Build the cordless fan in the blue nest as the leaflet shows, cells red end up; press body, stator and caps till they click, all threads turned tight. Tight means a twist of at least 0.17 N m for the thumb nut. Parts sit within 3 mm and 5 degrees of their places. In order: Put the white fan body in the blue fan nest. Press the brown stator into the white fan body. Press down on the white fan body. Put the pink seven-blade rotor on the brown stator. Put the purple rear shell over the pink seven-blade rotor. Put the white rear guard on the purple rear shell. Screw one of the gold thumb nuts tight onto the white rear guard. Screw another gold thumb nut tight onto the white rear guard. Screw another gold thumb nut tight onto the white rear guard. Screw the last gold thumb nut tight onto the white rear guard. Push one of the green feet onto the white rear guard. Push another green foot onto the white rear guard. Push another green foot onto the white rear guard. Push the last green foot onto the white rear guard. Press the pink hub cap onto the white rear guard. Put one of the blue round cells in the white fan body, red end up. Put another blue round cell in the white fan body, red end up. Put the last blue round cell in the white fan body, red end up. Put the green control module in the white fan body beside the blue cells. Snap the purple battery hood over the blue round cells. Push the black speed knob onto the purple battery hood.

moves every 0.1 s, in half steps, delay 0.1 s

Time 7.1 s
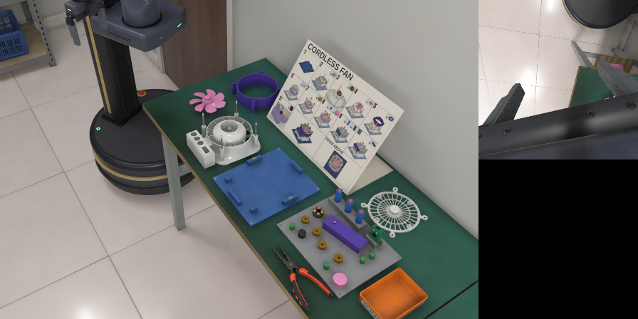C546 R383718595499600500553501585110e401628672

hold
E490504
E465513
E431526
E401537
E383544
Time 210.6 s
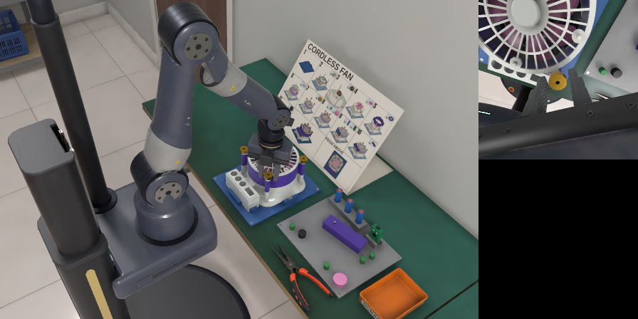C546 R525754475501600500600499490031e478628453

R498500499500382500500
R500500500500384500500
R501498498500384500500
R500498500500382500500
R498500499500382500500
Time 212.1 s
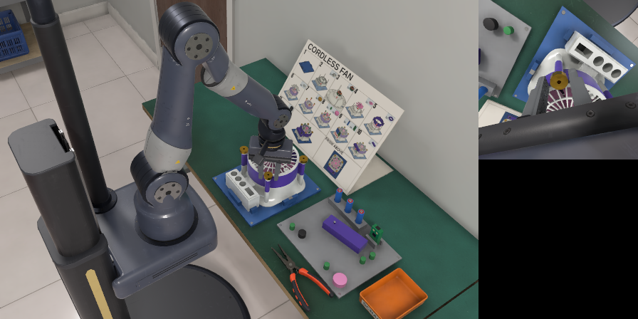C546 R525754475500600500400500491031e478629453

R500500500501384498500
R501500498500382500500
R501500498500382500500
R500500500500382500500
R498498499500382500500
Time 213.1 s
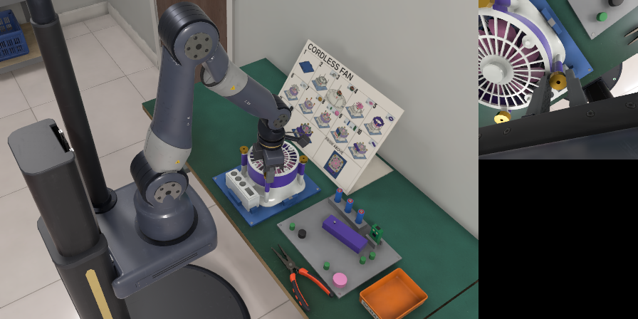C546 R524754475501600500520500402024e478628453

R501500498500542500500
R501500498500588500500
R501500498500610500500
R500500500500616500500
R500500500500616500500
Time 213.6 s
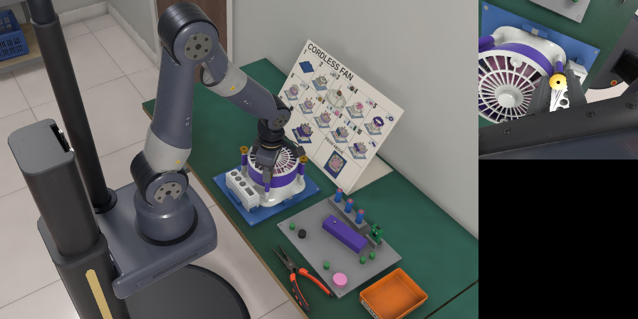C546 R524754475501600500446500416024e478628453

R500500500502618501500
R500500500500618500500
R500500500500616500500
R500500500500618500500
R500500500500618500500
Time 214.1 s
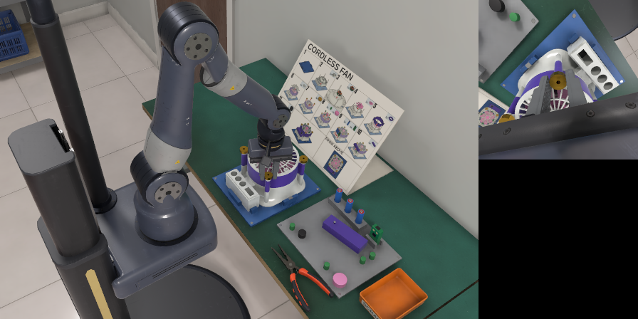C546 R524754475501600500400501510024e478628453

R501500498502618501500
R501500498500618500500
R501500498500618500500
R501500498500618500500
R503500499500616500500
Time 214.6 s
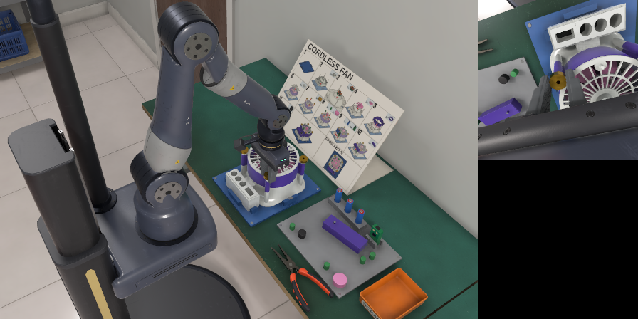C546 R524754475501600500465500594024e478629453

R501500498500616500500
R501500498500618500500
R501500498500616500500
R501500498500616500500
R501500498500618500500
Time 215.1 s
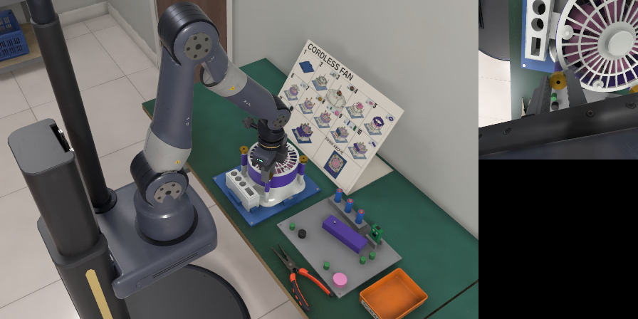C546 R524755476501600500568499573024e478629453

R501500498500616500500
R501500498500618500500
R501500498500618500500
R501500498500616500500
R501500498500616500500
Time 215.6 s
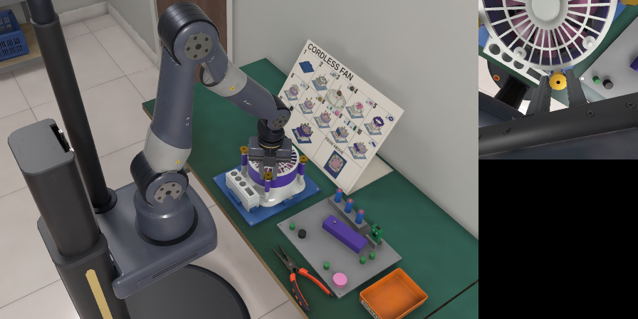C546 R524755476501600500596499472024e478629453

R501500498500614500500
R501500498500576500500
R501500498500530500500
hold
hold
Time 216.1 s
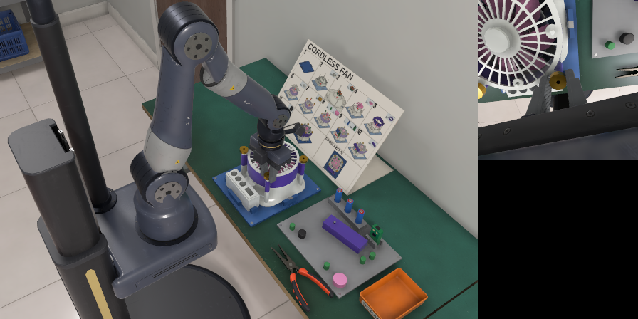C546 R524755476501600500565499424024e478629453

R501500498500500500510
R501500498500500500507
hold
hold
R498500499500480500500
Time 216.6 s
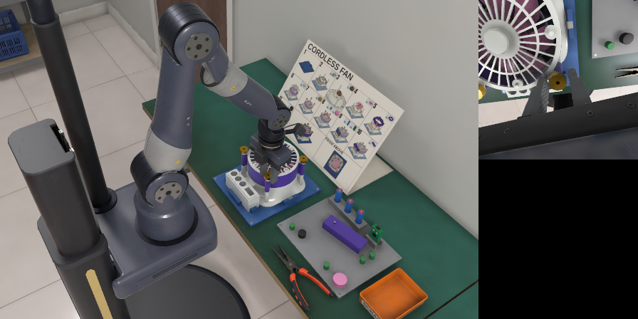C546 R525755475501600500565499424031e478629453

R498500499500436500500
R500498500500400500500
R500498500500386500500
R500500500500382500500
R499500497500384500500
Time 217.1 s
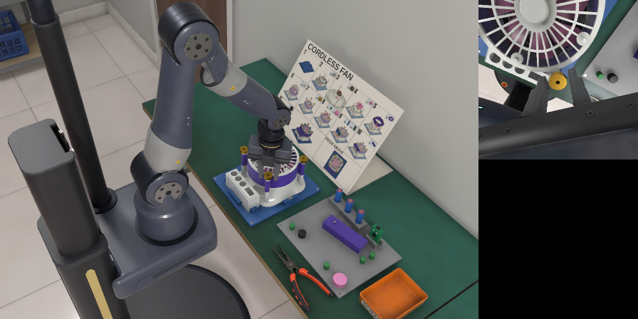C546 R525755476501600500600499502031e478629453

R499500497500384500500
R500500500500382500500
R500500500500382500500
R500498500500382500500
R499498497500382500500
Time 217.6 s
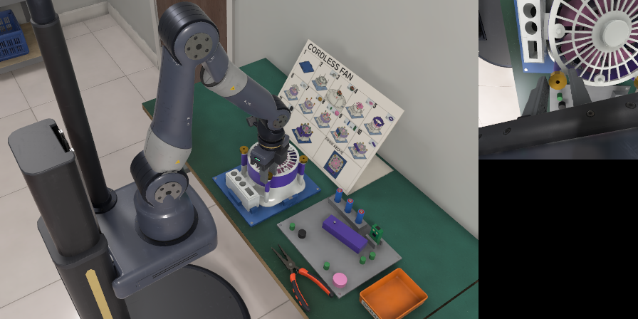C546 R525755475501600500544499590031e478629453

R500500500500382500500
R500500500500384500500
R500500500500382500500
R499500497500382500500
R499500497500384500500
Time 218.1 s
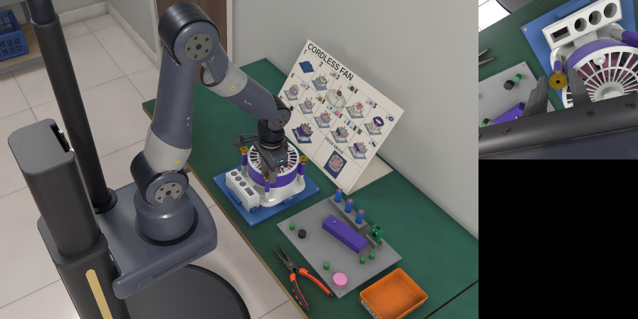C546 R525755475501600500439500579031e478629453

R500500500500382500500
R500498500500382500500
R500498500500384500500
R499500497500382500500
R499500497501384498500
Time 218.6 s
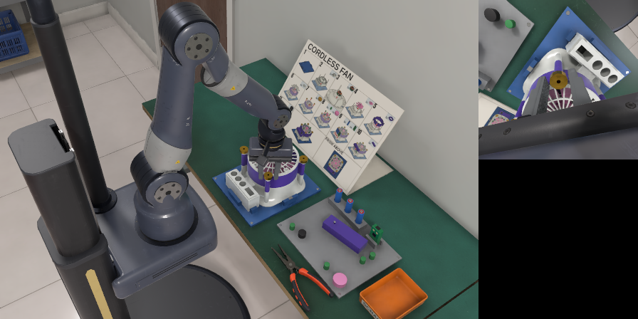C546 R524755475500600500402500480031e479629453

R500500500501384498500
R500500500500382500500
R500500500500384500500
R501498498501382498500
R499498497501382498500
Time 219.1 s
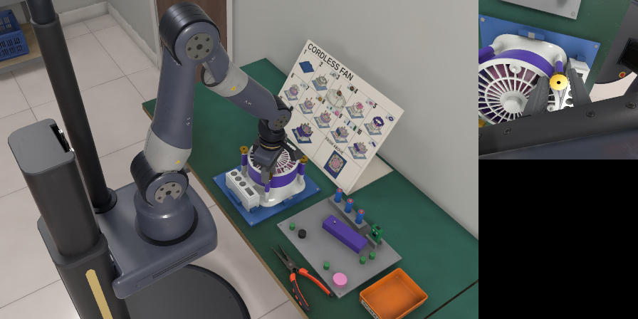C546 R525755475501600500474501403031e478629453

R498500499500402500469
R500500500500446500500
R500500500500484500500
hold
hold
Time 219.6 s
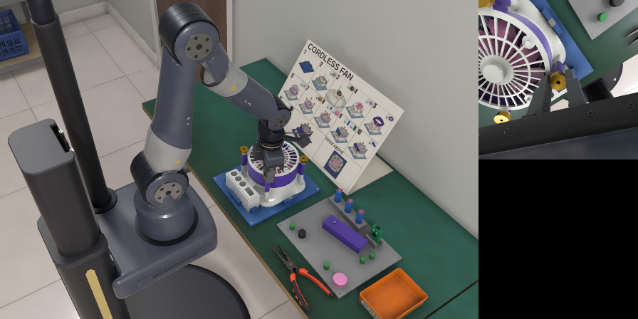C546 R524755475500600500519500402022e478629453

hold
R501500498500518500500
R501500498500564500500
R501500498500602500500
R500500500500616500500
R500500500500616500500
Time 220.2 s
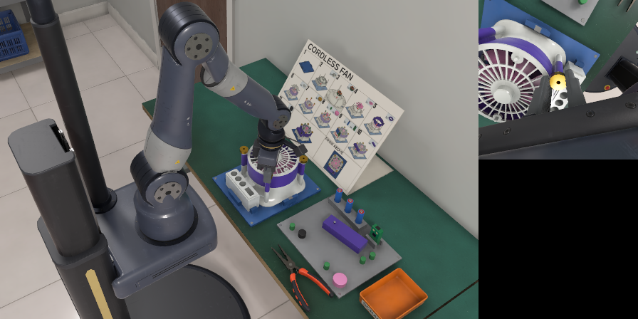C546 R524755475501600500456501410022e478629453

R500500500500618500500
R500500500500618500500
R500500500499618502500
R500500500499618502500
R500500500500618500500
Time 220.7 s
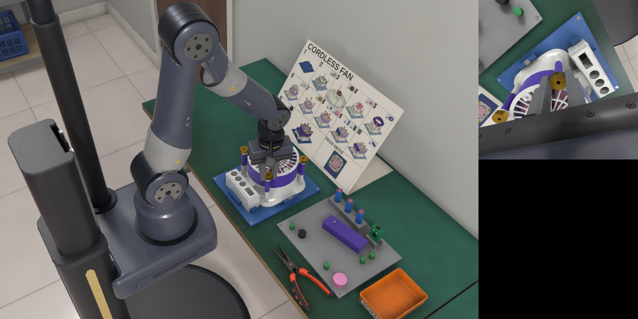C546 R524755475501600500400501500022e478629453

R500500500500616500500
R500500500500618500500
R502500501500618500500
R503500499502618501500
R503500499500618500500
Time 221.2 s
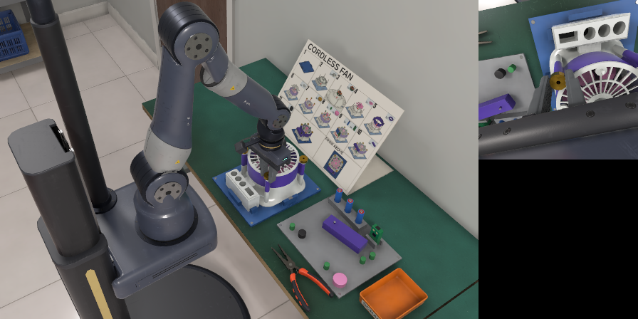C546 R524755475501600500455500589022e478629453

R503500499500618500500
R503500499500618500500
R503500499500618500500
R503500499500616500500
R501500498500618500500
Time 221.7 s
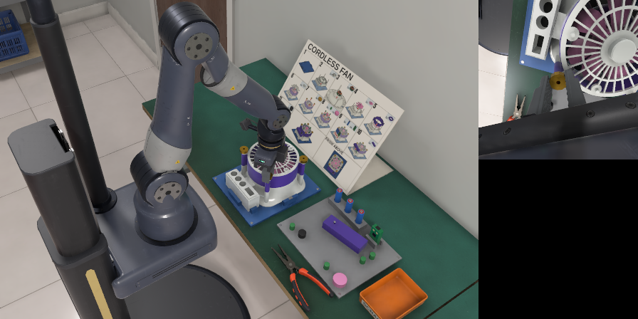C546 R524755476500600500559500580022e479629453

R501500498500618500500
R501500498500618500500
R501500498500616500500
R501500498500618500500
R501498498500618500500
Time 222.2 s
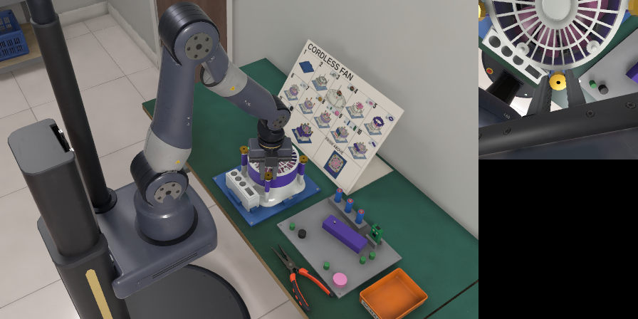C546 R524755476501600500599499483022e478629453

R501498498500618500500
R501498498500600500500
R501498498500552500500
R501498498500516500500
hold
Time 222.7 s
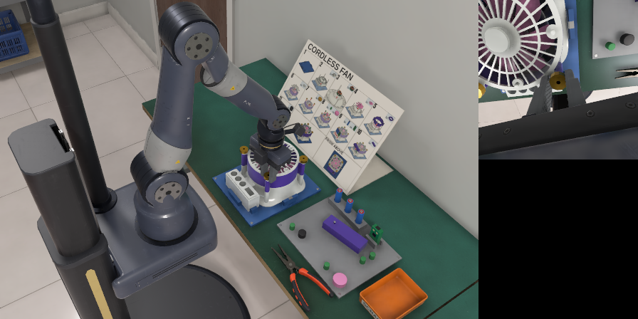C546 R524755476501600500566499425022e478629453

hold
R501498498500500500510
R499498497500500500509
hold
hold
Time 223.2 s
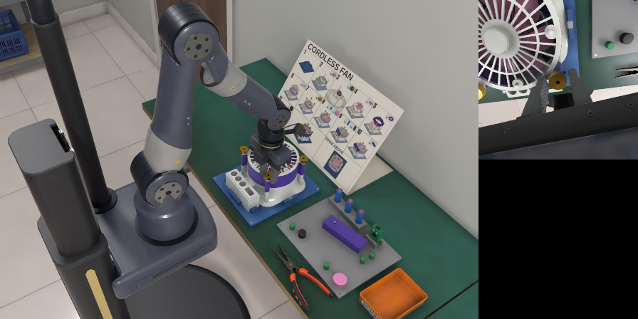C546 R524755475501600500565499424031e478628453

R500500500500482500500
R500500500500438500500
R500500500500402500500
R500500500500390500500
R500500500500390500500
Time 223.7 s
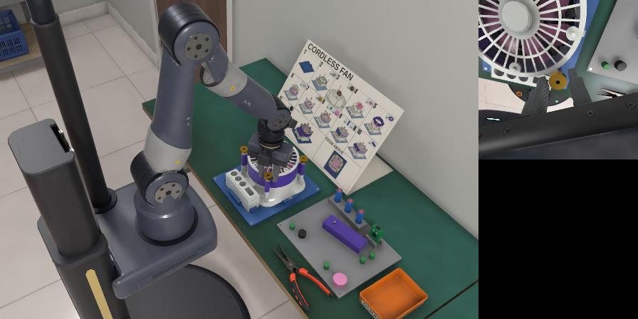C546 R525755475501600500597499477031e478629453

R499500497500390500500
R499500497500388500500
R500498500500386500500
R500498500500388500500
R500500500500390500500
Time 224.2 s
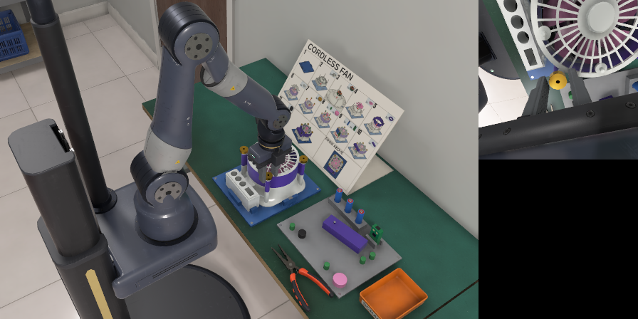C546 R525755475501600500568499573031e478629453

R499500497500388500500
R501500498500388500500
R500500500500390500500
R500500500500388500500
R498500499500388500500
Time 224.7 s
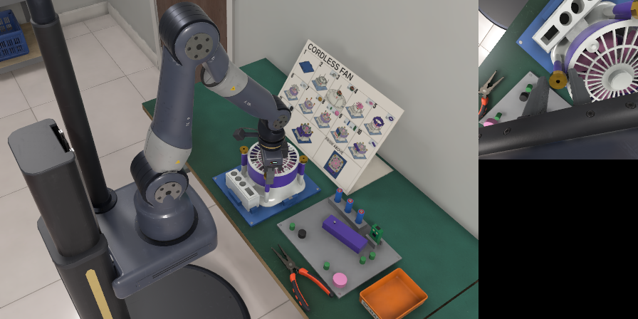C546 R525755476501600500470500595031e479629453

R499498497500388500500
R500498500500388500500
R500500500500388500500
R500500500500390500500
R499500497500388500500
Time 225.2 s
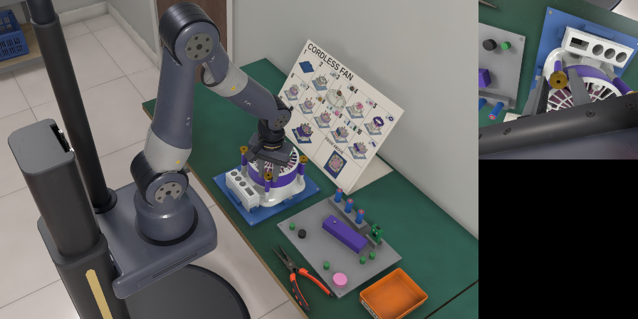C546 R524755476500600500402500520031e479629453

R499500497501388498500
R500500500501386498500
R500498500500388500500
R500498500500390500500
R501500498500388500500
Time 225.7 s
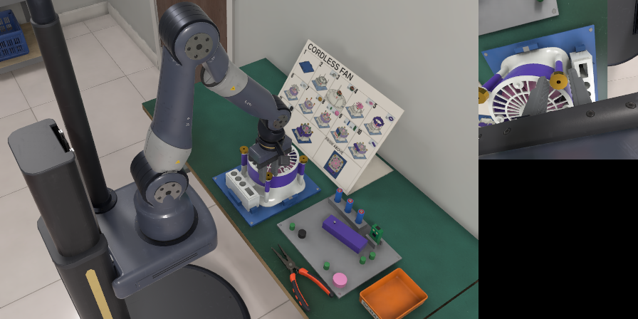C546 R524755476500600500434500425031e479629453

R499500497500388500500
R498500499500406500469
R500500500501450498500
R500500500501486498500
R500498500500498500500
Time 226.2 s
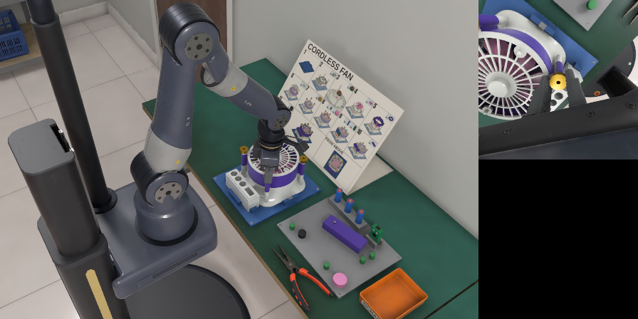C546 R524755475501600500493500400022e479629453

R500498500500518500500
R501498498500562500500
R501498498500596500500
R500498500500610500500
R500498500500612500500
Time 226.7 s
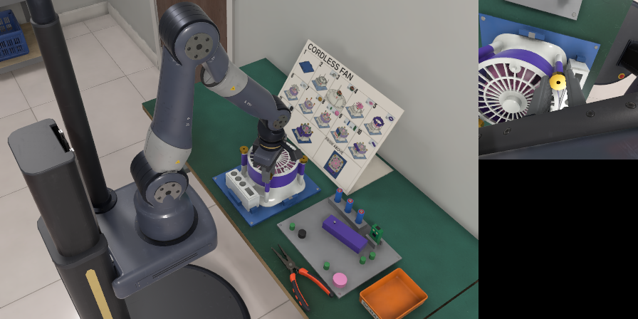C546 R524755475501600500437501423022e479629453

R500498500500612500500
R500498500500612500500
R500498500500612500500
R500498500500612500500
R500498500500610500500
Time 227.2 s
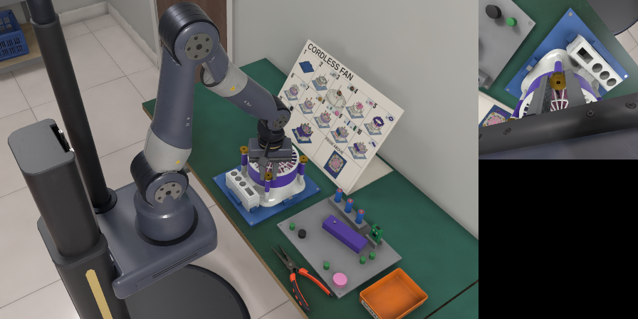C546 R524755475501600500401501517022e478629453

R500498500500612500500
R501498498500612500500
R503498499500612500500
R503498499500612500500
R503498499500612500500
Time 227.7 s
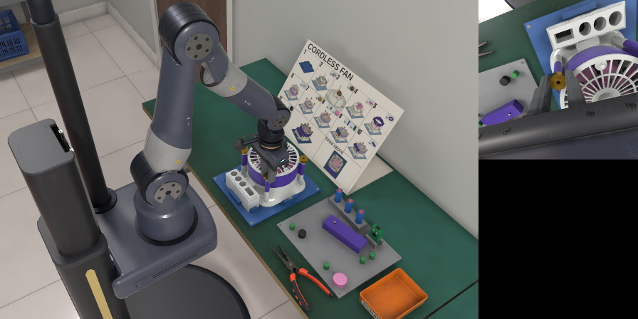C546 R524755475501600500467500594022e479629453

R503498499500612500500
R503498499500612500500
R501498498500612500500
R501498498500612500500
R501498498500612500500
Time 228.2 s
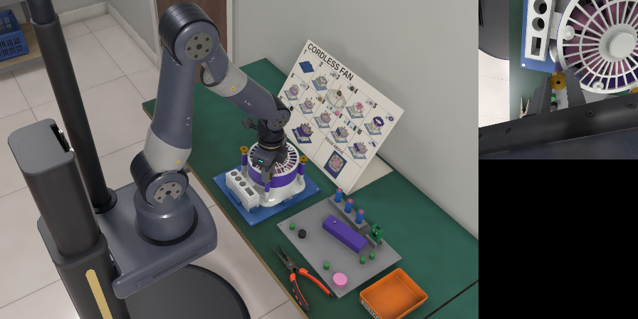C546 R524755476501600500566499575022e479629453

R501498498500612500500
R501498498500612500500
R501498498500614500500
R501498498500612500500
R501498498500612500500
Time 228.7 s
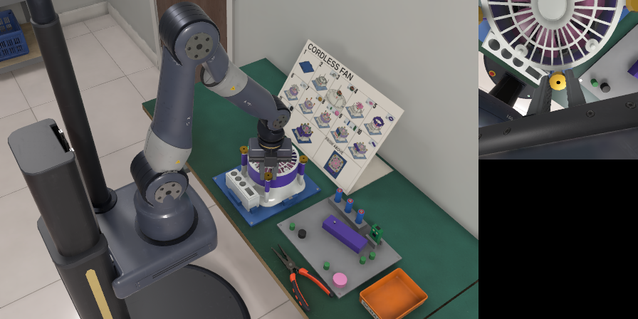C546 R524755476501600500598499479022e479629453

R501498498500610500500
R501498498500594500500
R501498498500552500500
hold
hold
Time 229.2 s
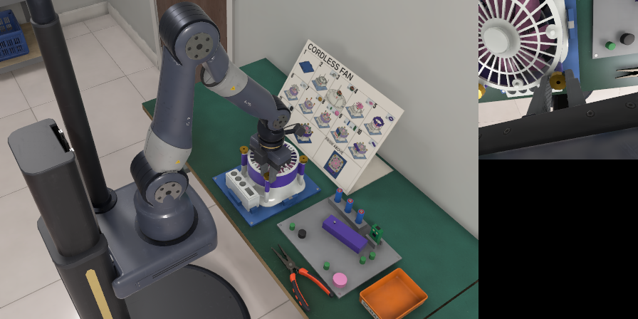C546 R524755476501600500565499424022e479629453

R501498498500500500510
R501498498500500500509
hold
hold
R498500499500496500500
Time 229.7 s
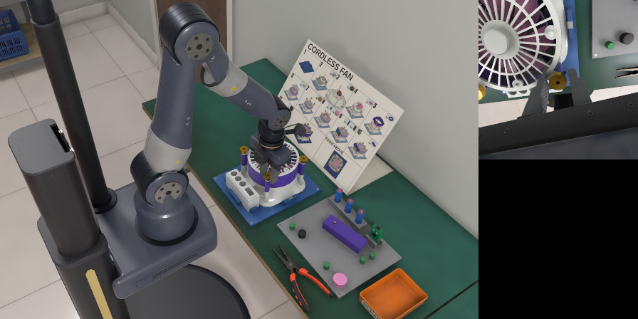C546 R525755475501600500565499424031e479629453

R498500499500460500500
R498500499500414500500
R498500499500390500500
R500500500500386500500
R501500498500384500500
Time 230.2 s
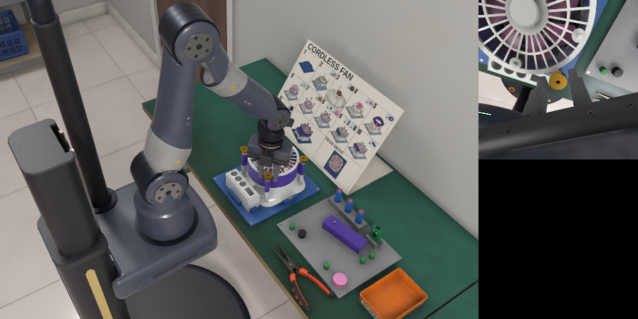C546 R524755475501600500599499489031e479629453

R501498498500384500500
R498498499500386500500
R500500500500384500500
R500500500500384500500
R501500498500384500500
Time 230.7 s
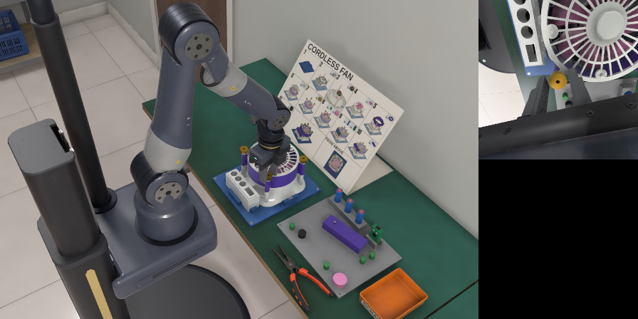C546 R525755476501600500556499583031e479629453

R498500499500384500500
R498500499500384500500
R500498500500384500500
R501498498500384500500
R501500498500384500500
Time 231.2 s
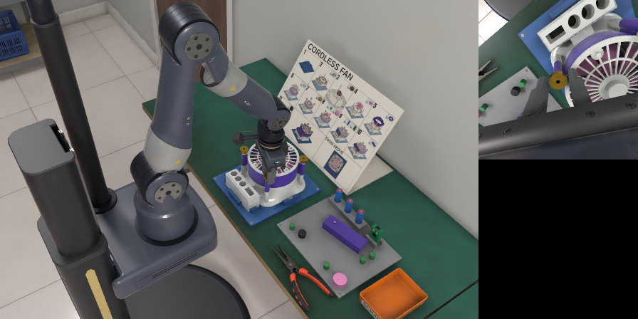C546 R525755475501600500452500588031e478629453

R498500499500384500500
R500500500500386500500
R500500500500388500469
R501500498500424500500
R499498497500470500500
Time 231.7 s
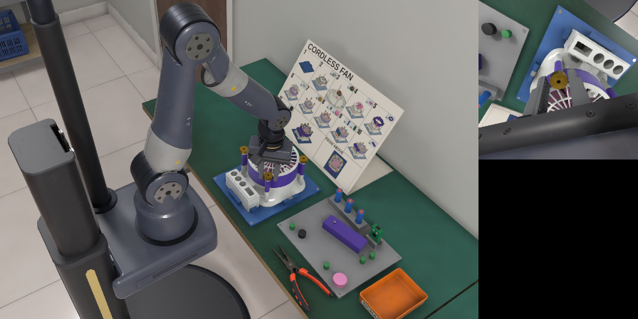C546 R524755475500600500400500510023e479629453

R501498498
R501498498500502500500
R501498498500538500500
R501498498500582500500
R501498498500604500500
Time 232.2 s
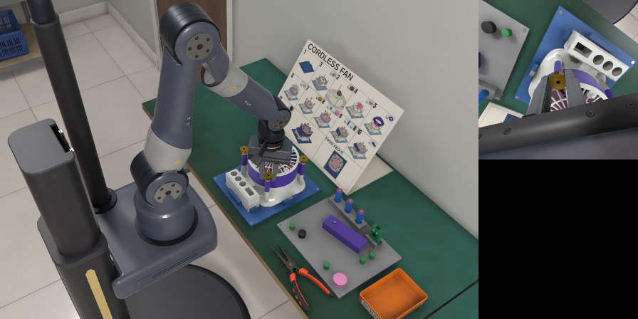C546 R524755475500600500407500536022e479629453

R501498498500608500500
R501498498500608500500
R501498498500608500500
R501498498500608500500
R501498498499610502500
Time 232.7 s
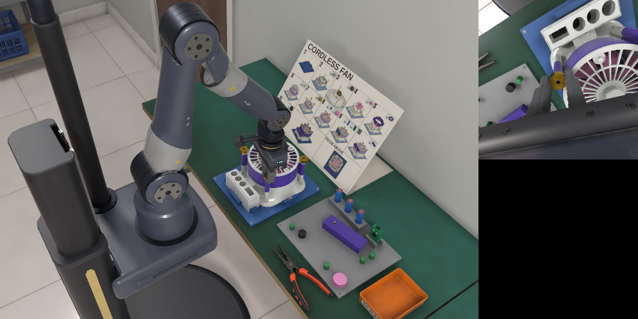C546 R524755475501600501482500598022e479629453

R501498498499608502500
R501498498500608500500
R501498498500608500500
R501498498500608500500
R501498498500596500500
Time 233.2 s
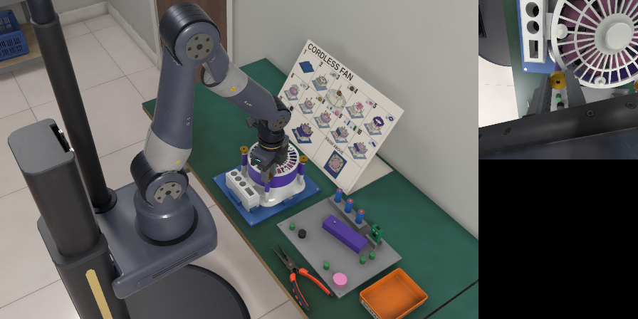C546 R524755475501600501574499567022e479629453

R501498498500584500500
R501498498500576500500
R501498498500572500500
R501498498500550500500
hold
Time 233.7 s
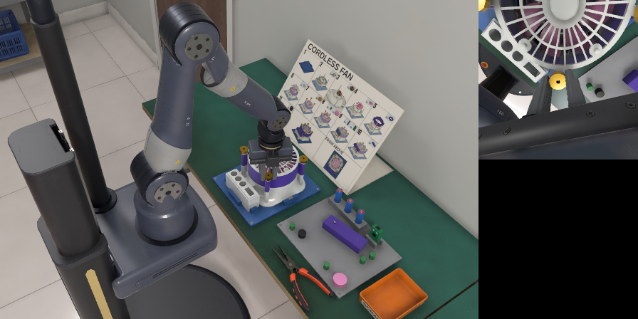C546 R524755475501600501600499508022e479629453

R500498500500506500500
hold
hold
R501498498500502500510
R501498498500502500508
hold
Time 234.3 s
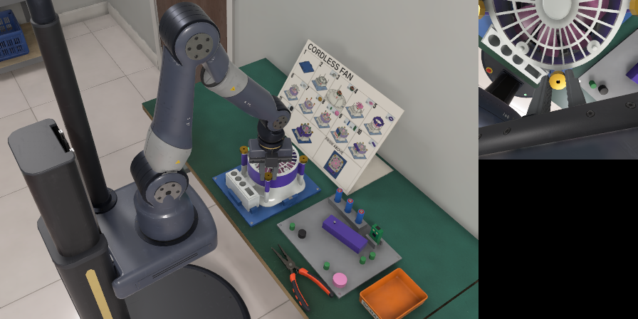C546 R525755475501600500600499506029e479629453

R498500499
hold
hold
R500488500
R501476498500498500495
R509468487500496500500
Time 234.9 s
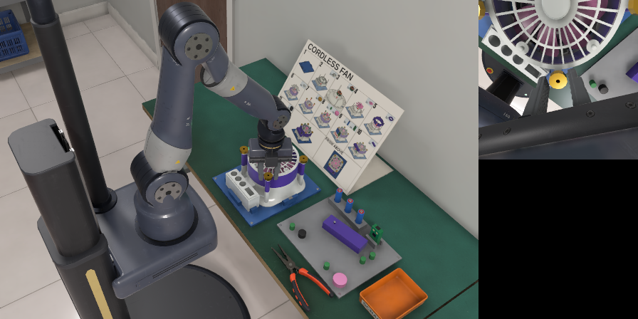C546 R525753475501600500600499505029e476628452

R519468471500492500500
R535488454500482500500
R548518438500474500500
R546546437500472500500
R541564443500474500500
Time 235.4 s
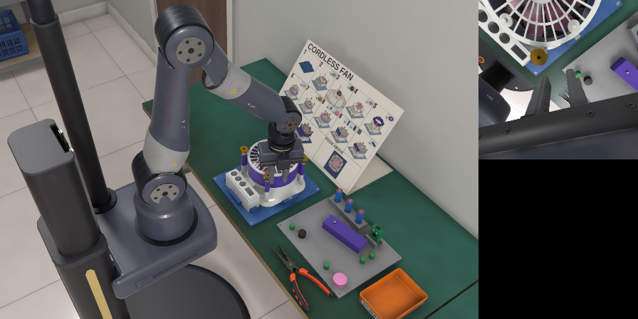C546 R533752464500600501598499520025e482629449

R537572450498476499500
R531570456498476499500
R521556468
R515540481
R505520492
